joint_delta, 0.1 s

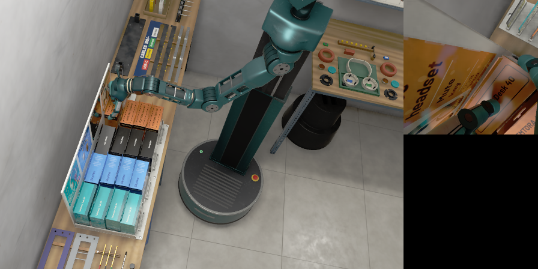R joints 61 31 84 -19 -45 -162, 354 -575 206, 14 -51 -85, -22 82 -53, 112, tips 0 35 135, 68 39 153, -68 40 152. Torso joints 796. Base. Camera 1152 7 1594, -52 -10 -85, -42 90 15

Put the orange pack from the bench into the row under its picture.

R501487459481552528485t500501500i491495502m508495502 B500500500
